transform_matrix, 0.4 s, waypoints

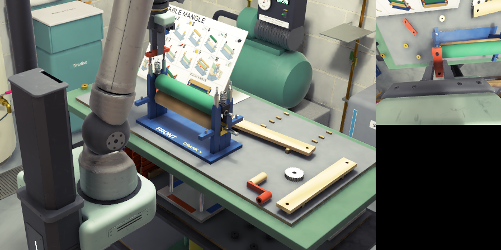R 419 239 256, 0 0 -100, 0 -100 0, 22. Base. Camera -645 -963 904, 62 61 -50, 71 -70 2
matrix: 1.000 0.001 0.004 0.419 0.001 -1.000 0.001 0.239 0.004 -0.001 -1.000 0.256; gripper: 0.022
base: 0.000 0.000 0.000

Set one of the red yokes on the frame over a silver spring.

matrix: 1.000 0.001 0.004 0.419 0.001 -1.000 0.002 0.240 0.004 -0.002 -1.000 0.246; gripper: 0.000
